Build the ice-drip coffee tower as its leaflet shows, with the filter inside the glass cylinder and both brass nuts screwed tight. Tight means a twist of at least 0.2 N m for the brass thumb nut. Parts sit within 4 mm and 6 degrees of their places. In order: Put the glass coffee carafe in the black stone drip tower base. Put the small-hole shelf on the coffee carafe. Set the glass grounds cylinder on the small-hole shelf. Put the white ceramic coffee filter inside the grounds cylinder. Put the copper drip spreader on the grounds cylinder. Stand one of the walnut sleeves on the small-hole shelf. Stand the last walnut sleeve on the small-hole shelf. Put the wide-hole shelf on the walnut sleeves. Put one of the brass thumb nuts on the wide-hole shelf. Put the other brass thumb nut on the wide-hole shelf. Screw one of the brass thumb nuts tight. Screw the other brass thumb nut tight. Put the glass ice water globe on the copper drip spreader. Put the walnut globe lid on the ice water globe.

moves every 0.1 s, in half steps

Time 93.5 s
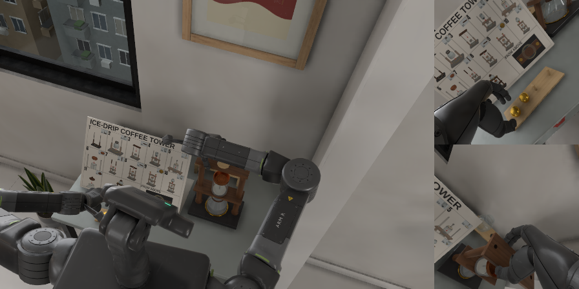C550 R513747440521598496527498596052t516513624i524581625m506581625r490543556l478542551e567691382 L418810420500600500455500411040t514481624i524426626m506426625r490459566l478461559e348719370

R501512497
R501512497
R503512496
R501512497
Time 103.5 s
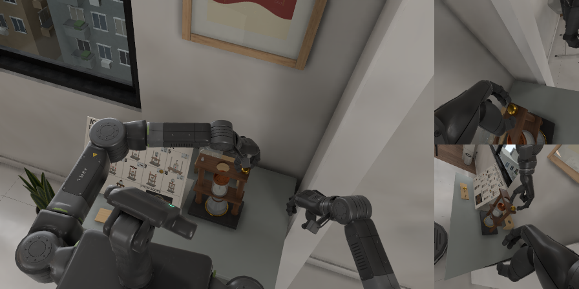C550 R579739384500600499445500583038t515520624i524574626m506573626r490540566l479539559e608706291 L540741431502600499417501444033t515477624i524429625m506429625r490459565l479461559e440696410

L417440494500492500500i500495500r500500502
L394464492500492500500e404470513
Re499502498 L379490490500492500500t500501500e393480512
L378506491501492502500
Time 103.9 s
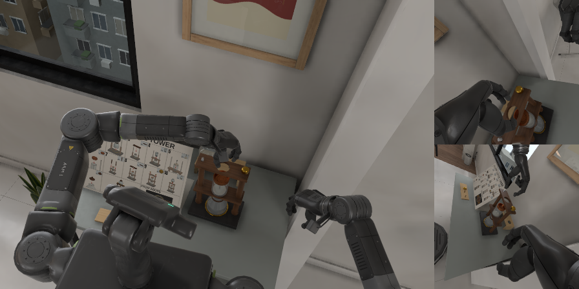C550 R578739384500600500445500583038t515520624i524574626m506574626r490540566l479539559e608705291 L524735430502600499419501441040t515481625i524425626m506426626r490459566l479461559e423690412

L378522491499492503500
L379530490499492503500
L380536491498492501500
L381538489498492501500e390518480
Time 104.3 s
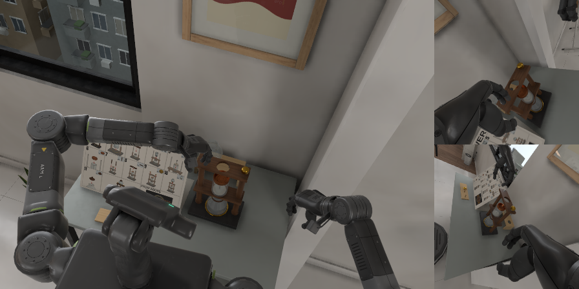C550 R579739384500600500445500583038t515520624i524574626m506573626r490540566l479539559e608706291 L499741427502600500423501436040t515481625i524425626m506426626r490459566l479461559e402693411

L384542490498492501500e396516473
L387546491501492502500
L389552492501492502500
L391554491501492502500
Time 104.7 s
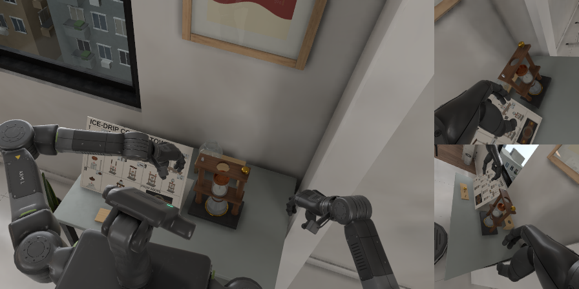C550 R578739384500600500445500583038t515520624i524574626m506574626r490540566l479539559e608706291 L478750425501600500427501432040t515481625i524425626m506426626r490459566l479461559e382697404

L394560492498492501500
L394564492498492501500
L398568492498492501500
L401570493501492502500e424528435
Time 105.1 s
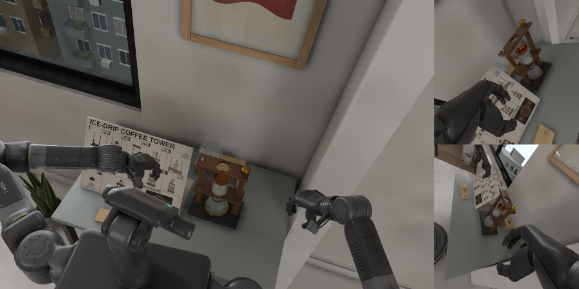C550 R578739384500600500445500583038t515520624i524574626m506574626r490540566l479539559e608706291 L458762423501600500430500428040t515481625i524425626m506426626r490459566l479461559e365704393

L406576494500492500500e432526433
L411582494500492500500e439524434
L417588494500492500500
L422594496501492502500
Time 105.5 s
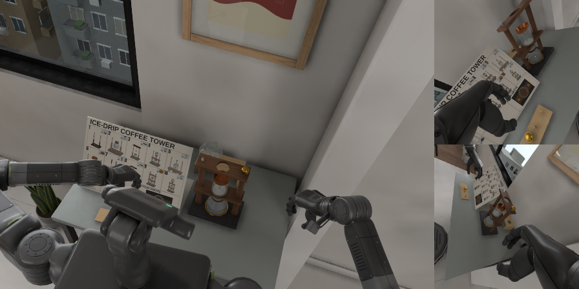C550 R578739384500600500445500583038t515520624i524574626m506573626r490540566l479539559e608706291 L444775421501600500434500425040t515481625i524425626m506426626r490459566l479461559e353709381

L431600496501492502500
L441606498500492500500
L454608496500492500500
L466608499500492500500
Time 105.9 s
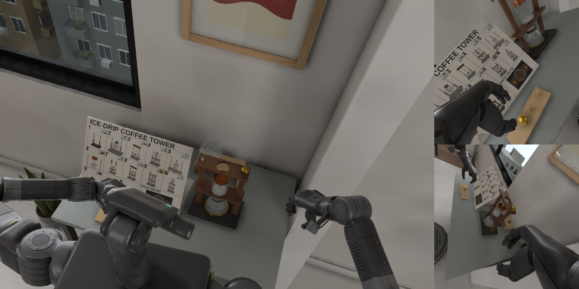C550 R578739384500600500445500583038t515520624i524574626m506574626r490540566l479539559e608706291 L432797420500600500438500421040t515481625i524425626m506426626r490459566l479461559e350715374

L479592499500494500500
L489570501500496500500e514528511
L496542500
L498518501
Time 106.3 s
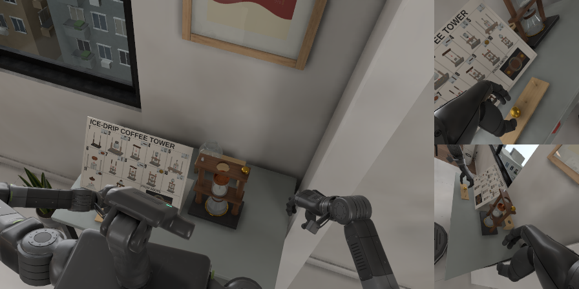C550 R578739384500600500445500583038t515520624i524574626m506573626r490540566l479539559e608706291 L430810419500600500440500420040t515481625i524425626m506426626r490459566l479461559e352721375

hold
hold
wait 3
L502500504
hold
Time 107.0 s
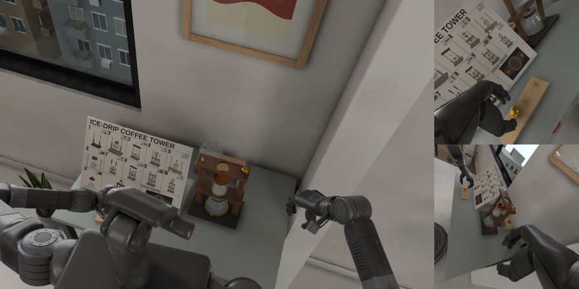C550 R578739384500600500445500583038t515520624i524574626m506574626r490540566l479539559e608706291 L430810420500600500440500420040t515481625i524425626m506426626r490459566l479461559e352721376

hold
L499500503
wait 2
R489486501500492500500 L500510500
R476472501500484500500 L500522500t500497500i500503500m500502500
